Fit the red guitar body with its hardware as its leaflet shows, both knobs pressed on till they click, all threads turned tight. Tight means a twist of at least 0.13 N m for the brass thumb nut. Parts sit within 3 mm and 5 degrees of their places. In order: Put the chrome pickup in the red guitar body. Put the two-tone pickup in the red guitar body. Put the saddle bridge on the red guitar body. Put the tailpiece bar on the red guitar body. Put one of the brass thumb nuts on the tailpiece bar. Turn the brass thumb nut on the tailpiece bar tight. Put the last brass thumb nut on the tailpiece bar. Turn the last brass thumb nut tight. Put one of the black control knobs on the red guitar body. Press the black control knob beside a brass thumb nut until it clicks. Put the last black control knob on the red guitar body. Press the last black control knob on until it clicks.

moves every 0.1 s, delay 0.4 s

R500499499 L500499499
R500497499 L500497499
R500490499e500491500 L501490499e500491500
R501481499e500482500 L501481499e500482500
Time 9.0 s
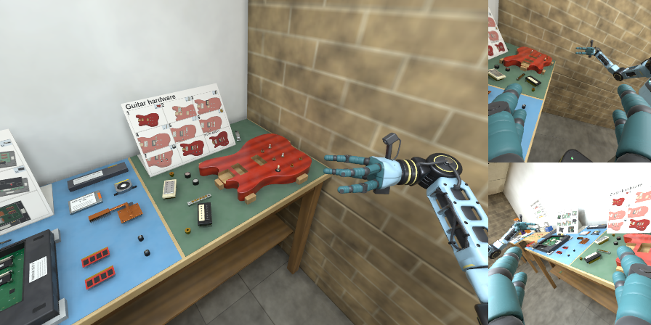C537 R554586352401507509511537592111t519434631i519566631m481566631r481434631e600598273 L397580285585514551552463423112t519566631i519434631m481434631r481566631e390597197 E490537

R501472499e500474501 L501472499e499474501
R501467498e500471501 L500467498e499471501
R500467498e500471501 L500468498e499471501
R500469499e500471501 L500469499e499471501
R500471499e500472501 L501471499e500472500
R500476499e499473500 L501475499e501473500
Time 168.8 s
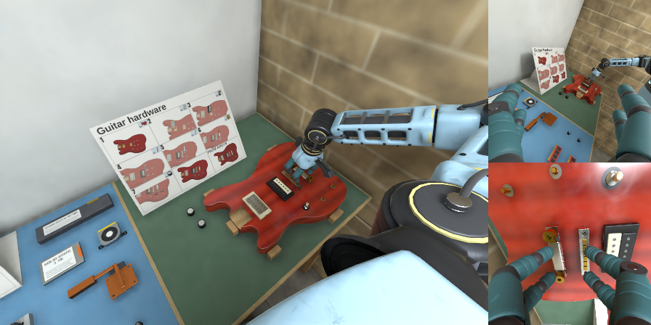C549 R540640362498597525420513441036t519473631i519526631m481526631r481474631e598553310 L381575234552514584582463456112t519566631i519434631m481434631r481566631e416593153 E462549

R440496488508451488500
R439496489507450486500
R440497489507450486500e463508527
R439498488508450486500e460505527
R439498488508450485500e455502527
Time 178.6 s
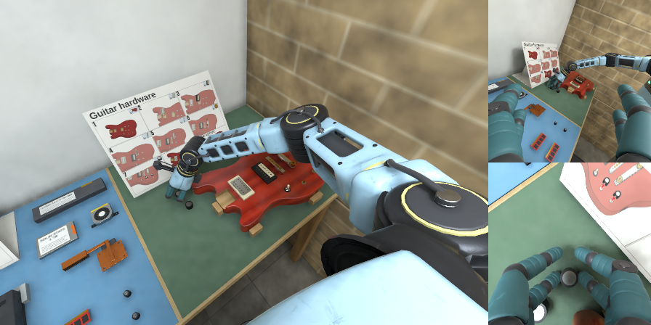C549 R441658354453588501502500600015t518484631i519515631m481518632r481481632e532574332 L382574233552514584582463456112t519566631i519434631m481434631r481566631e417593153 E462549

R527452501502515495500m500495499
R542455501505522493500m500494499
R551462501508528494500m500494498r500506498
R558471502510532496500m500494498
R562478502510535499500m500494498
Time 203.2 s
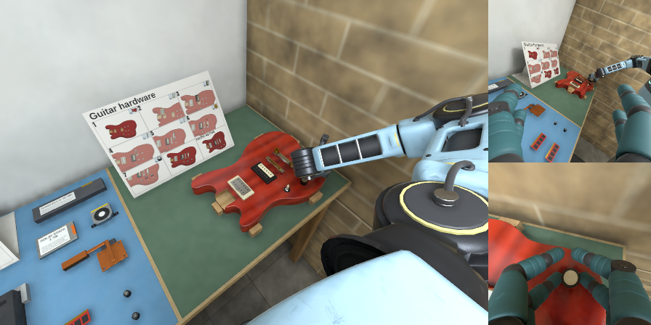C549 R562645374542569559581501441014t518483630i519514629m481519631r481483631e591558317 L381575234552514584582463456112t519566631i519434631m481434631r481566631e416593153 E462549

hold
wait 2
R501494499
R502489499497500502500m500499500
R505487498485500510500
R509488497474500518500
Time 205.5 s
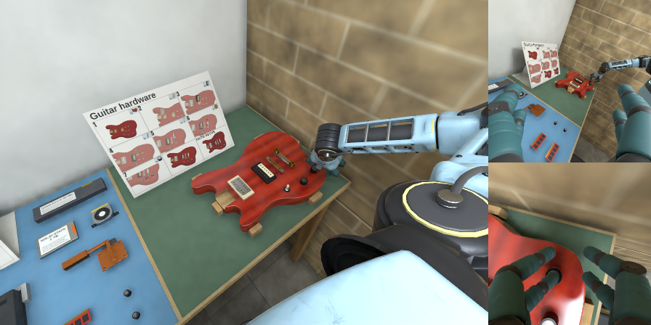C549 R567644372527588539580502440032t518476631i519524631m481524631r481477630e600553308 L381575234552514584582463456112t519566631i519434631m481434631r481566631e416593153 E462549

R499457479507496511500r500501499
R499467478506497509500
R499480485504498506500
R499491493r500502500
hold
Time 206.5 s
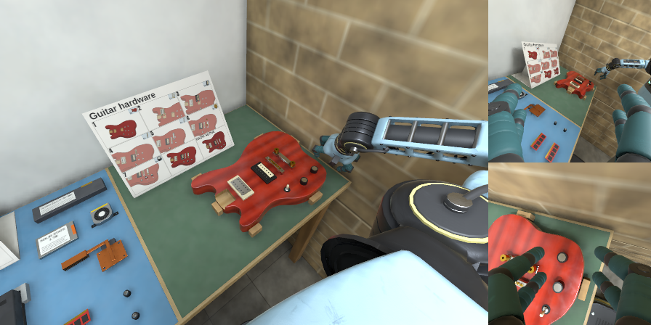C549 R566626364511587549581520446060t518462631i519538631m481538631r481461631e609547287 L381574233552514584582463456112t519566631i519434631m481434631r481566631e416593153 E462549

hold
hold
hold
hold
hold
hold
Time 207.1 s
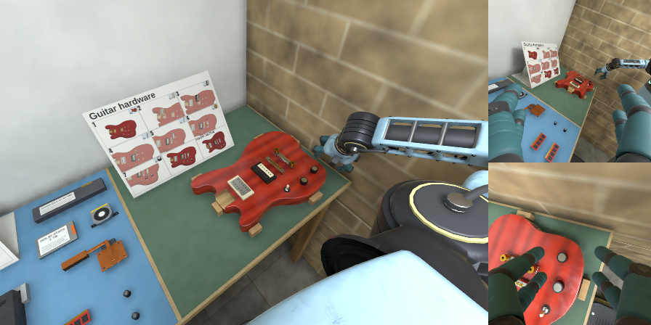C549 R566626364511587549581520446060t518462631i519538631m481538631r481462631e609547287 L381575234552514584582463456112t519566631i519434631m481434631r481566631e416593153 E462549

hold
hold
hold
hold
hold
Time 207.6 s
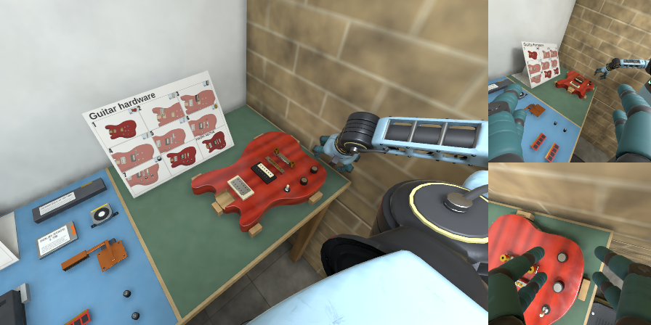C549 R566626364511587549581520446060t518462631i519538631m481538631r481462631e609547287 L381575234552514584582463456112t519566631i519434631m481434631r481566631e416593153 E462549

done
